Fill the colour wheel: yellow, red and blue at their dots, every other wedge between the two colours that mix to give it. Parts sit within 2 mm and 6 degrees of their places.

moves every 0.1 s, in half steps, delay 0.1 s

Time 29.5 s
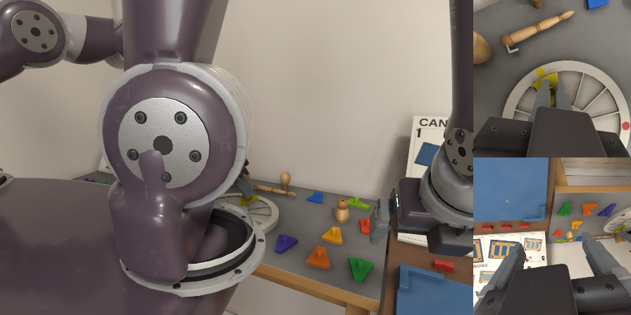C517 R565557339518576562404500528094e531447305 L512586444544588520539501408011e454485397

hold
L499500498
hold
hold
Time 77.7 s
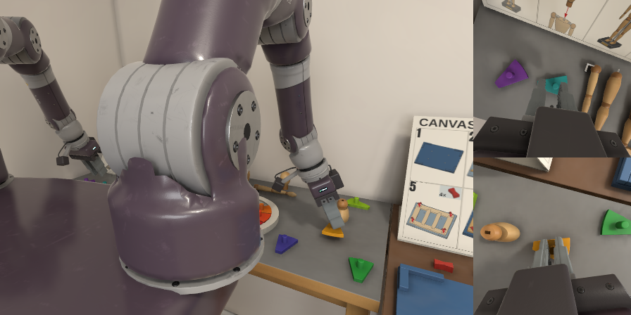C517 R560585400541591499498499400011e520477364 L386580482516589542594500465022e389480409

R498462521497464500500
R497462527498462501500
R498466528498462501500
R497468530497462500500
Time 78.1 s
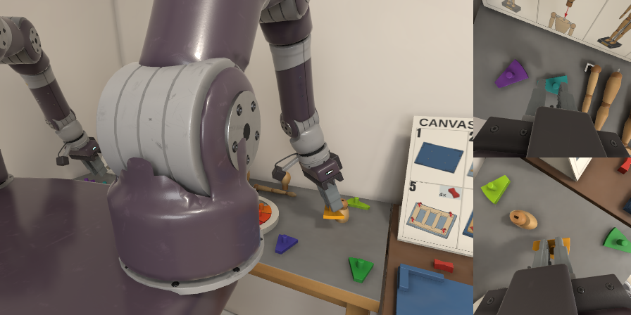C517 R560576406540591509526498404011e519470361 L386580482516589542594500465022e389480409

R494472532497464500500
R493472535498462501500
R492474536498462501500
R490476537499462498500
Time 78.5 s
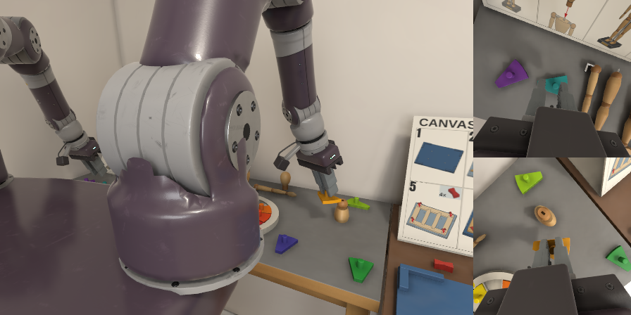C517 R559570413536591519553497415011e519465361 L386580482516589542594500465022e389480409

R487480537499462498500
R486480538500462500500
R483482537498464501500
R480484537499462498500
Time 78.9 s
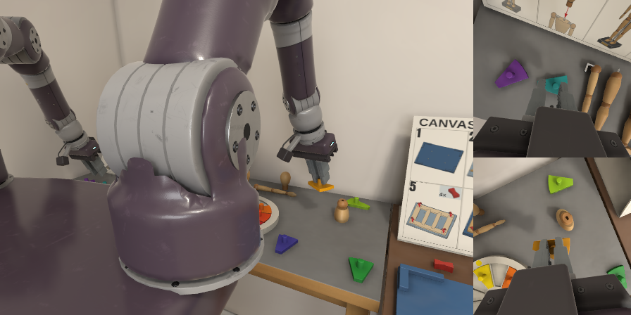C517 R555566422530592527574496433011e519462363 L386580482516589542594500465022e389480409

R475488533499462498500
R472488533499462498500
R468490531500462500500
R464494529500460500500
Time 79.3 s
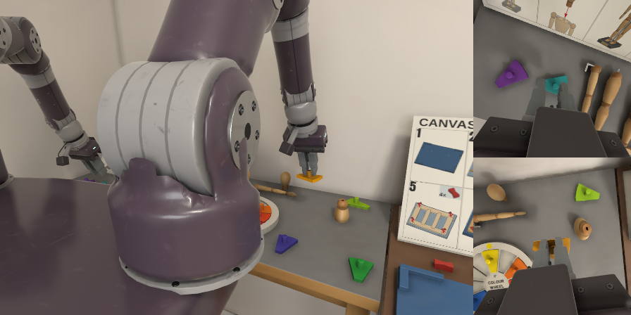C517 R550564430522592533590494457011e518461365 L386580482516589542594500465022e389480409

R462498523499460498500
R460500520499462498500
R457502516500462500500
R455504513500462500500
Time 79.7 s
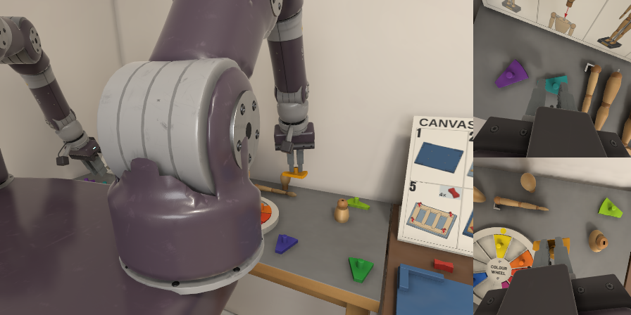C517 R541563435513592538599493484011e517461367 L386580482516589542594500465022e389480409

R455508510499462498500
R456510508500462497500
R456514505502460499500
R460516502500462500500
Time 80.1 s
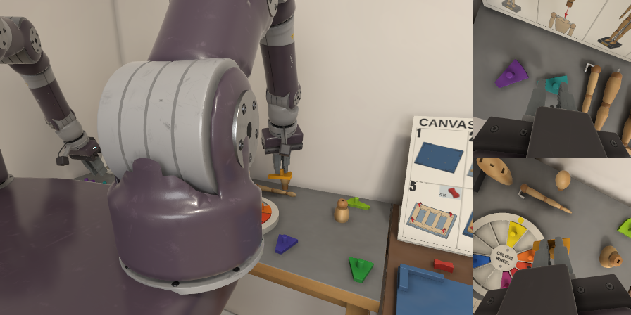C517 R531566438503592540599491513011e515463368 L386580482516589542594500465022e389480409

R461518501499462498500
R463522500500462497500
R463526497502460499500
R468530496500460500500
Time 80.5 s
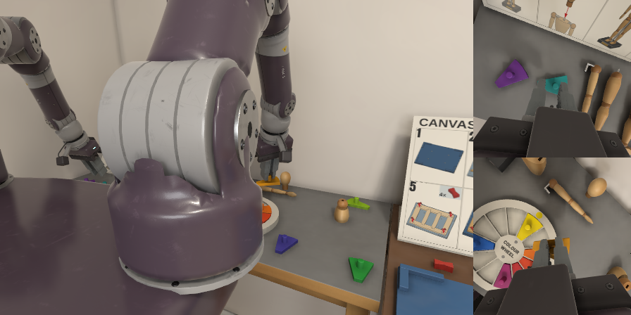C517 R523571439493592539591490540011e514466370 L386580482516589542594500465022e389480409

R473534497500462500500
R478536497502464499500
R484538495502462499500
R491536494502464499500
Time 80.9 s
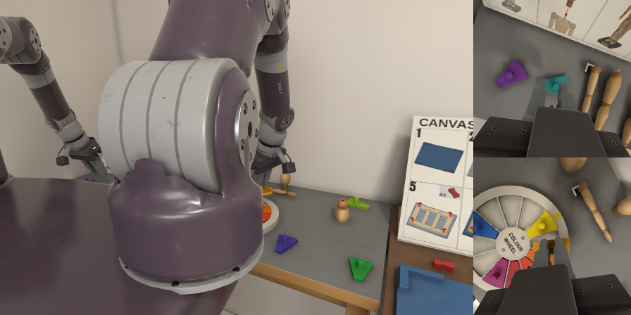C517 R517579438483592535575489565011e514473372 L386580483516589542594500465022e389480409

R496524495502478499500
hold
hold
hold
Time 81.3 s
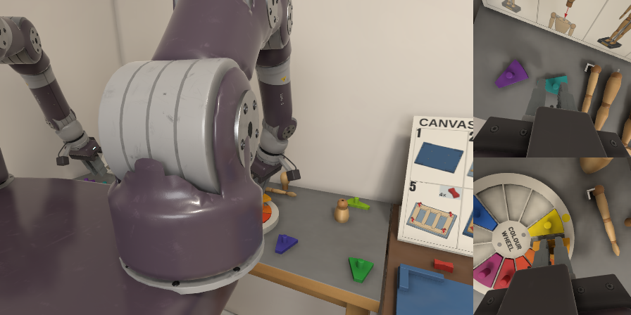C517 R516583438478592533566489574011e515478374 L386580483516589542594500465022e389480409

hold
hold
R500502500
R497508502498500501500
R496512501
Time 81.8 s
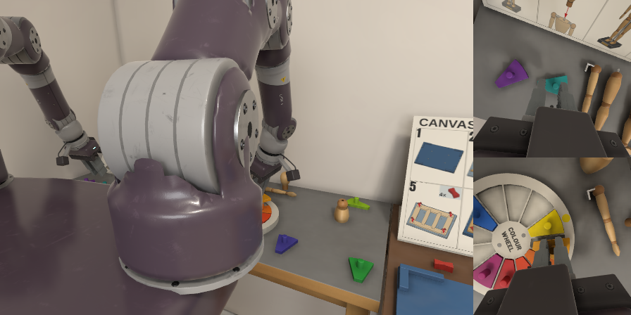C517 R516584438478592533566489574011e515478374 L386580482516589542594500465022e389480409

R498514497
R495508494
R491502492498502504500
R495502494494502509500
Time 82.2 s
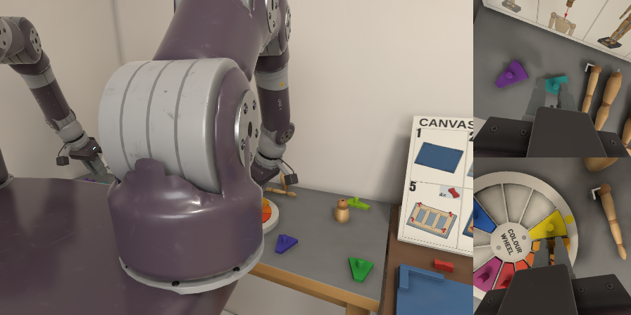C517 R514586438478592532566490574011e515481375 L386580483516589542594500465022e389480409

R502504499494500512500
R503506498492500513500
R503506498495500511500
R503504498
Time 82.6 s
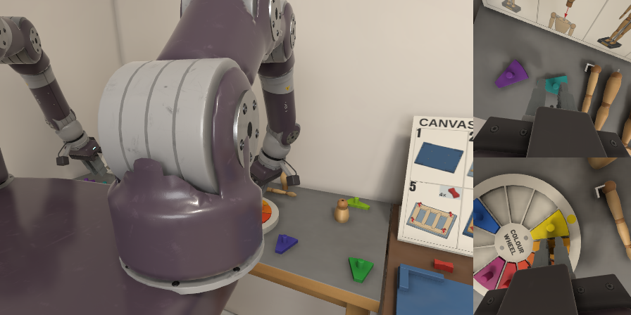C517 R514587438470591528567500574011e517483376 L386580483516589542594500465022e389480409

R502502496498500501500
hold
hold
R502502496500500500511
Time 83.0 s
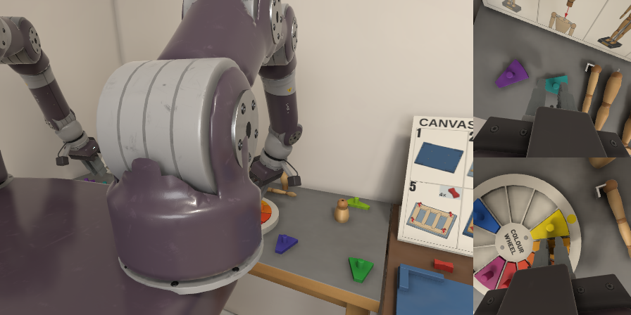C517 R514587438469591527567501574011e518485376 L386580482516589542594500465022e389480409

hold
hold
hold
R502492499500502500500
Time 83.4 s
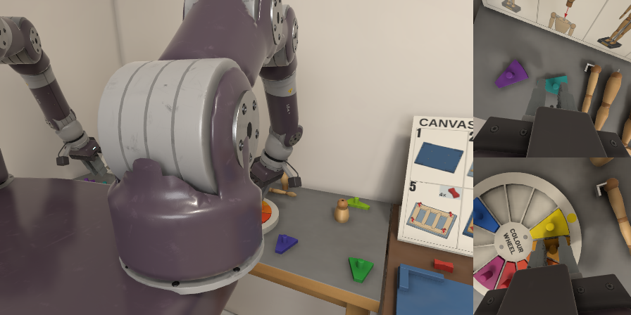C517 R514588438468591527567501574022e518485376 L386580483516589542594500465022e389480409

R513472501501514502500
R528450502503528500500
R554442500503532500500
R578442502501534502500
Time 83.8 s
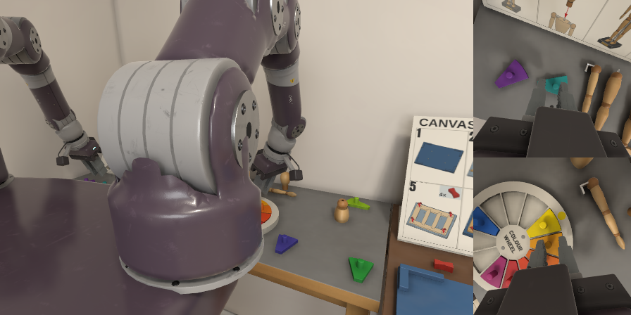C517 R519581438472591532576501565022e518480374 L386580483516589542594500465022e389480409

R594452503501534502500
R601464503501532502500
R604474500502532499500
R607480501502534499500
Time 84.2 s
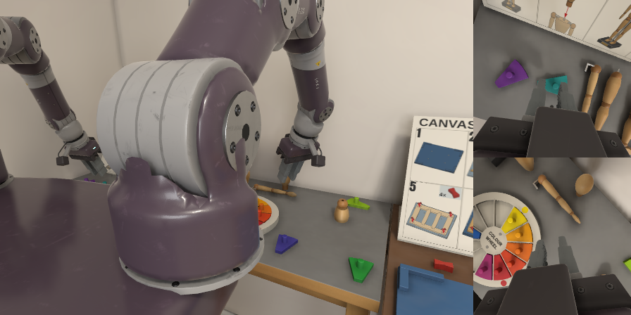C517 R539571440480590539590501544022e526475370 L386580482516589542594500465022e389480409

R607486501503534500500
R607492501503534500500
R607498501502534499500
R606508502503534498500
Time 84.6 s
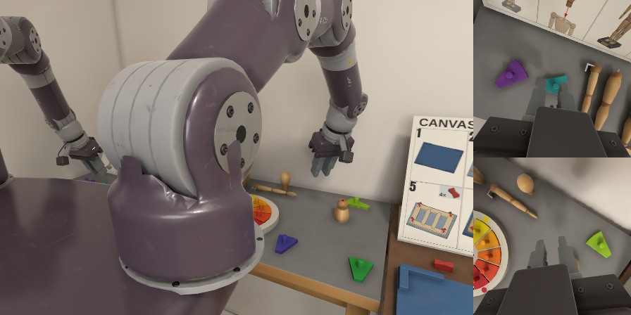C517 R563569441490589544598502520022e535478367 L387580482516589542594500465022e389480409

R603520502503534498500
R596532499503534498500
R572544500503534498500
R543548501503532498500
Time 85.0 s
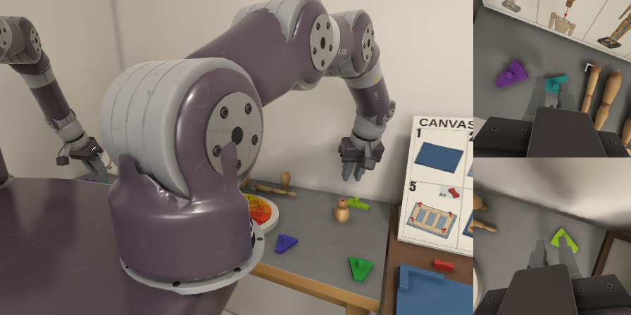C517 R584574441502589546600501494022e543489367 L387580482515589542594500465022e389480409

R520532500503520498500
R504510499
hold
hold
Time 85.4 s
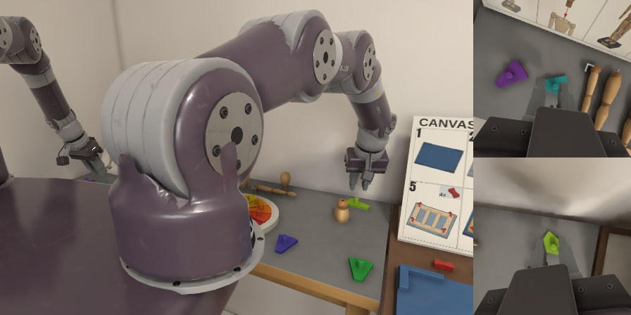C517 R588580442508588546598501482022e545496368 L387580482516589542594500465022e389480409

hold
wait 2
R498498497
hold
hold
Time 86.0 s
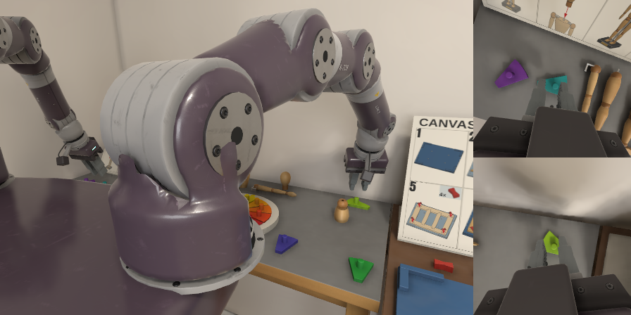C517 R588580442508588546598500483022e545495368 L387580482515589542594500465022e389480409

hold
R500522500500500500508
R500546500
R500546500
R500530500
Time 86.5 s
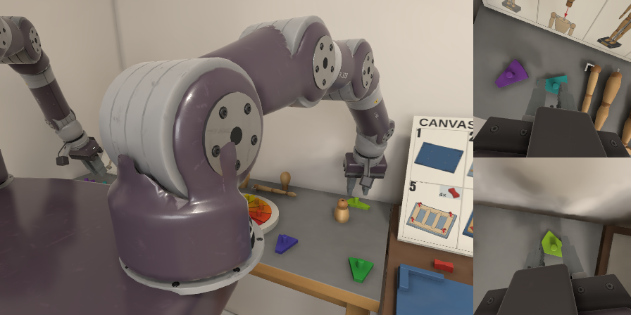C517 R588585442508588546598500483030e545500368 L386580482516589542594500465022e389480409

R499514498
hold
hold
hold
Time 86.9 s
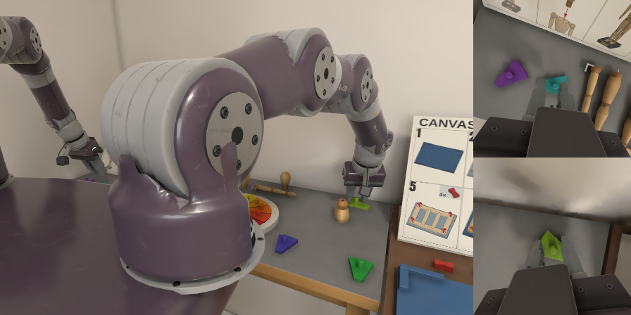C517 R588590442508588546598500483030e545504369 L387580482515589542594500465022e389480409

R500498497500502500469
hold
R499498498
hold
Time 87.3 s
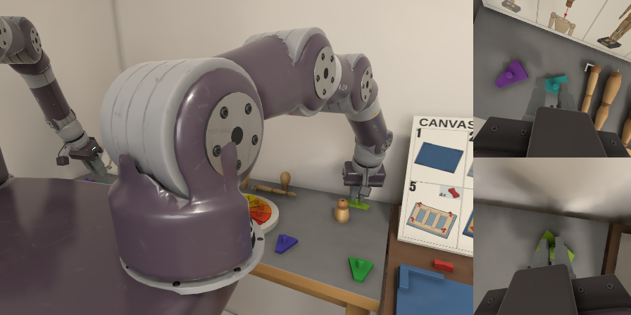C517 R588590442508588546598500482012e545504369 L387580482515589542594500465022e389480409

R496494498
R489472498501508502500
R476450501501516502500
R450444502501518502500
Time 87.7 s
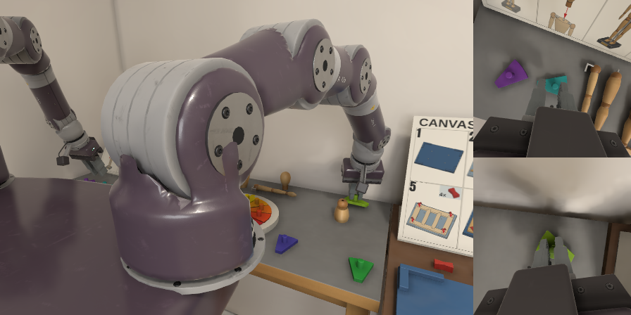C517 R586586442510588546597501477011e544500369 L387580483515589542594500465022e389480409

R426446504502518503500
R413454507502518503500
R408464506502518503500
R406472507502518503500
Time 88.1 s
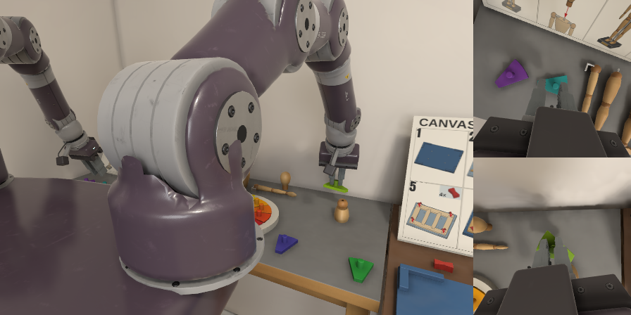C517 R571576443516587546593502464011e535483370 L386580482516589542594500465022e389480409

R403476507502520503500
R406482507502520503500
R406486507504518502500
R406488507503518500500
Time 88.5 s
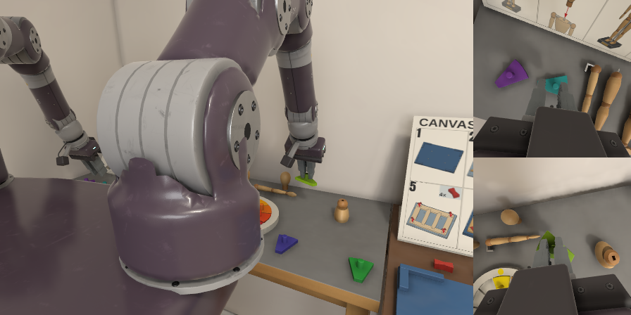C517 R550571445521587545587504451011e522473372 L386580482516589542594500465022e389480409

R405492505503520500500
R402496505504520502500
R405500505504520502500
R405508505504520502500
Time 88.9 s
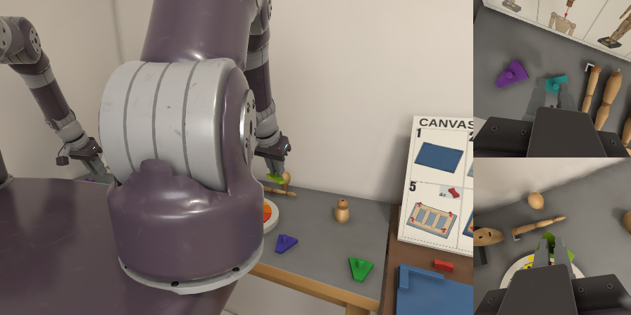C517 R529570446527586544579506439011e507473370 L386580482516589542594500465022e389480409

R406514507504520502500
R408522506504518502500
R414532504504518502500
R435544503504518502500
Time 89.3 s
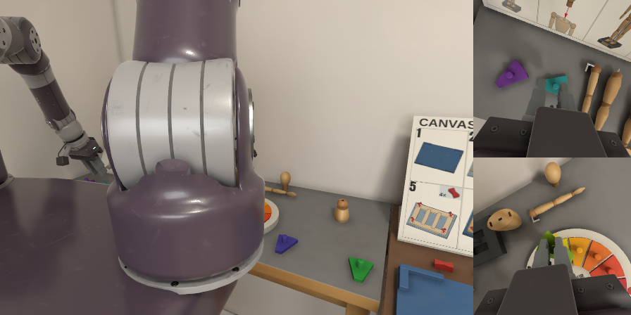C517 R509574448533585541569508428011e494479371 L386580483516589542594500465022e389480409

R461548501504518502500
R482532499504510502500
hold
hold
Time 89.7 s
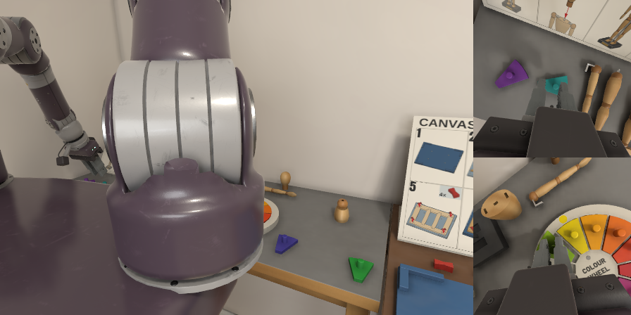C517 R501583448537584539562510422011e487488373 L386580483516589542594500465022e389480409

R502498496500500500500
R502500496
R502512493498502501500
R503522490
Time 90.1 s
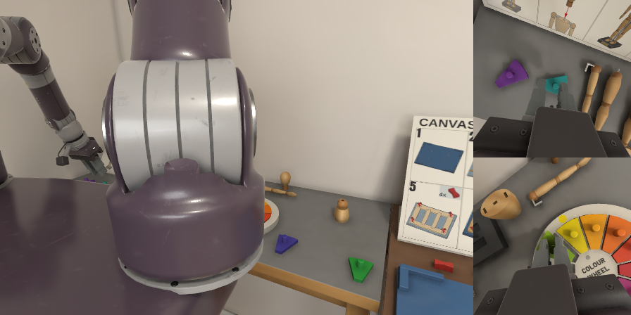C517 R501583448537584539561510422011e487488373 L386580482516589542594500465022e389480409

R503518488497500502500
R502506486497500502500
R502502489493500500500
R502504496487500499500
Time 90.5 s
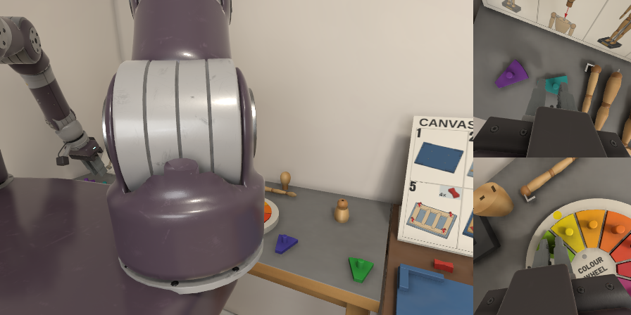C517 R502586446536586537561509421011e487490374 L386580482516589542594500465022e389480409

R502508499484500499500
R500508500487500499500
R502504499493500500500
R502502499
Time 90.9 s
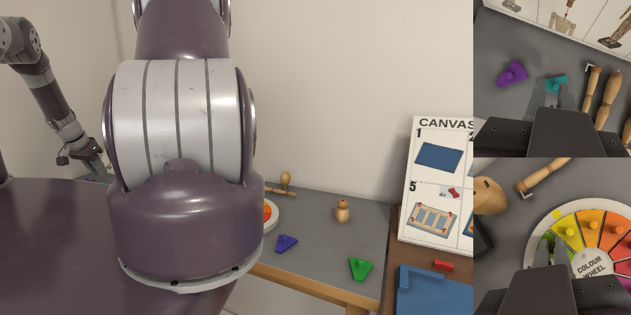C517 R502588446536589528561500421011e487491377 L386580482516589542594500465022e389480409

hold
hold
R502502499500500500511
hold
hold
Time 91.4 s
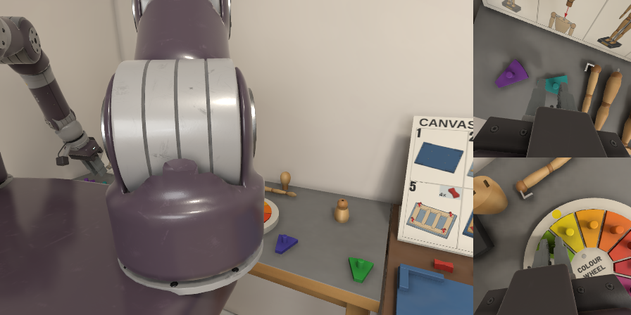C517 R502588446536589528561500421013e487491378 L386580482516589542594500465022e389480409

hold
R504486492501504502500
R513464481501512502500
R527446465498520501500
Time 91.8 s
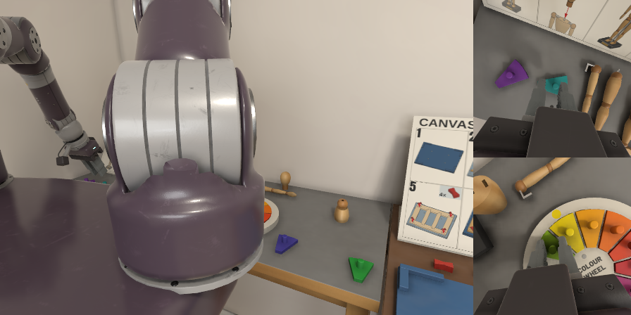C517 R502587446536589527560500420022e487491377 L386580483516589542594500465022e389480409

R544444445498522501500
R558450427498522501500
R566458417498524501500
R566466414498524501500
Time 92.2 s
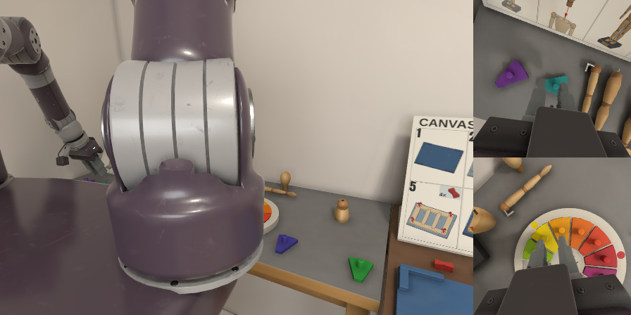C517 R511576435539590522547501412022e491478371 L386580482516589542594500465022e389480409

R567472416497522502500
R569478415497522502500
R571482411498524501500
R571486408498524501500
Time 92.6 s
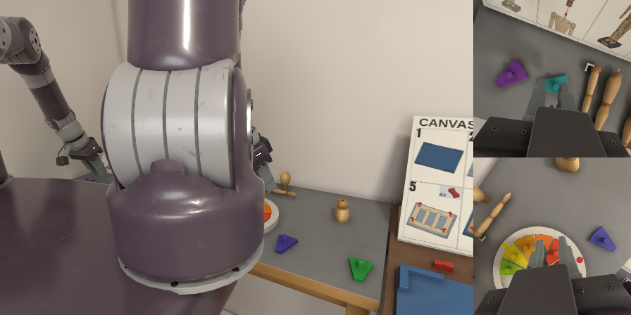C517 R525570418540590514532501405022e498468361 L386580482516589542594500465022e389480409

R570492409498524501500
R571496411498524501500
R571498411498522501500
R569502412498522501500
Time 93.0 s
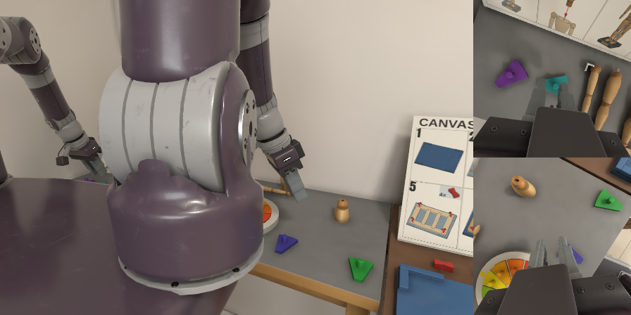C517 R540568399541591507515501401022e505463351 L386580482516589542594500465022e389480409

R569508412498524501500
R568518413498524501500
R568528413498522501500e541510482
R557538426500522500500
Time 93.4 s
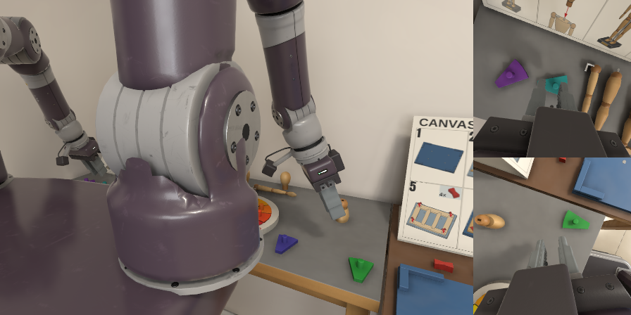C517 R555571381540592500499500400022e513462344 L386580482516589542594500465022e389480409

R538548447500524500500
R521544467500520500500
R509522486
hold
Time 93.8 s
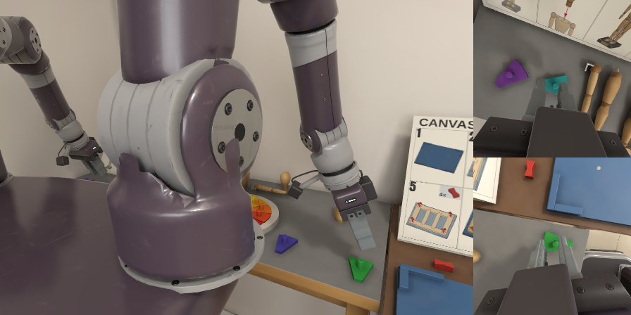C517 R564580369538592494483500401022e520468343 L387580482516589542594500465022e389480409

hold
hold
R499524498500500500509
R498546497
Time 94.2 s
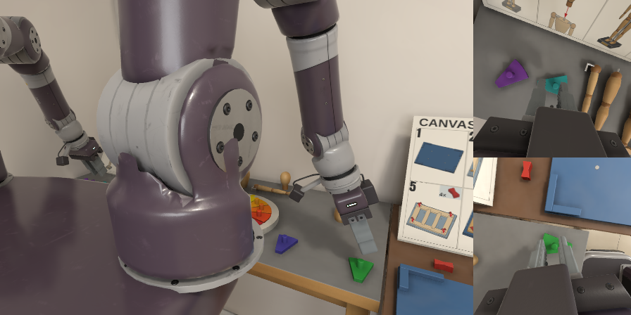C517 R564580369538592493482500402022e520468343 L386580482516589542594500465022e389480409

R498546497
R499534498
R499516498
hold
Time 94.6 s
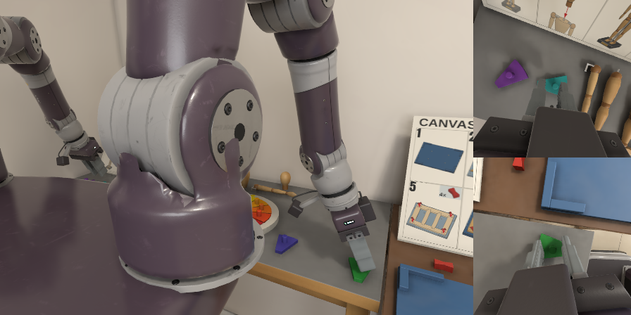C517 R564589369538592493482500402031e522476345 L387580482516589542594500465022e389480409

R502498499
hold
R502500499500500500469
hold
